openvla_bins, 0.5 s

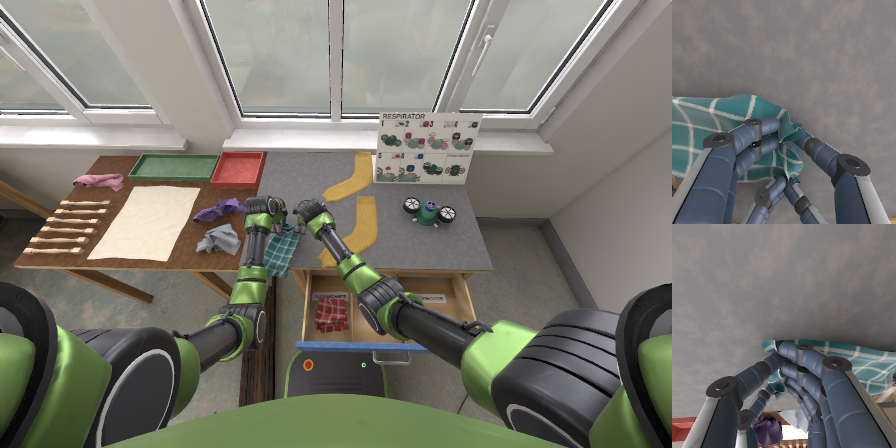R -148 18 958, -34 50 80, -3 84 -54, 0, tips 0 -8 144, 12 3 146, -12 3 147. L -218 15 969, 1 55 84, 20 -82 54, 13, tips 0 17 146, 12 -13 146, -12 -13 146. Base. Head 0 57. Camera 1601, 0 -54 -84

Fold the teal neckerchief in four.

128 128 128 128 128 128 0 128 128 128 128 128 128 128 128 128 127 132 125 128 128 128 0 128 121 128 128 134 128 128 133 128 128 128 128 128 128
